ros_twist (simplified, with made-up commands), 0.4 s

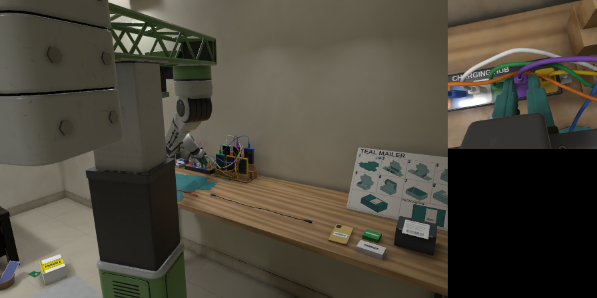R 1003 234 73, 61 -21 -77, -33 -95 0, 15. Base. Camera -709 -439 626, 92 29 -25, 29 -96 -3

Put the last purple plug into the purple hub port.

twist: {linear: {x: 0.001, y: -0.002, z: -0.042}, angular: {x: 0.00, y: 0.00, z: 0.00}}
gripper: {position: 0.000}
cmd_vel: {linear: {x: 0.000, y: 0.000}, angular: {z: 0.000}}
